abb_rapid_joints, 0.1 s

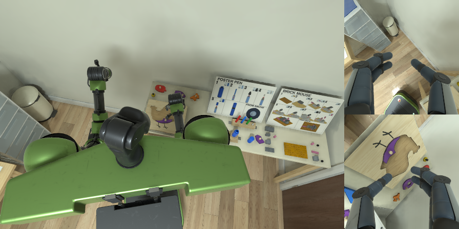R joints -1 3 101 -11 -111 -36, 530 -210 936, 44 20 -88, 71 52 47, 40, tips 0 -29 145, 12 28 147, -12 28 147. L joints -6 25 102 5 -87 110, 698 221 1157, 41 49 -77, 49 -83 -27, 39, tips 0 29 145, 12 -27 146, -12 -27 146. Torso joints 752. Base. Camera -128 -58 2176, 45 -11 -88, -16 -99 4
T_ROB_R: MoveAbsJ [-0.5,3.2,100.6,-11.2,-110.6,-35.9], vmax, fine, tool0;
T_ROB_R: g_MoveTo 39.6;
T_ROB_R: Set_thumb [0.0,-29.1,145.0];
T_ROB_R: Set_index [11.5,27.5,146.7];
T_ROB_R: Set_middle [-11.5,27.7,146.7];
T_ROB_L: MoveAbsJ [-6.0,25.4,101.9,5.0,-87.0,109.7], vmax, fine, tool0;
T_ROB_L: g_MoveTo 39.3;
T_ROB_L: Set_thumb [0.0,28.9,145.1];
T_ROB_L: Set_index [11.5,-27.5,146.4];
T_ROB_L: Set_middle [-11.5,-27.5,146.4];
Set_torso [752.2];
Set_base [0.0,0.0,0.0];

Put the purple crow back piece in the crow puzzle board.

T_ROB_R: MoveAbsJ [4.1,0.1,106.5,-5.2,-110.0,-29.2], vmax, fine, tool0;
T_ROB_R: g_MoveTo 39.8;
T_ROB_R: Set_thumb [0.0,-29.2,144.9];
T_ROB_R: Set_index [11.5,27.2,146.8];
T_ROB_R: Set_middle [-11.5,27.8,146.6];
T_ROB_L: Set_thumb [0.0,29.0,145.1];
Set_base [0.1,0.1,0.0];
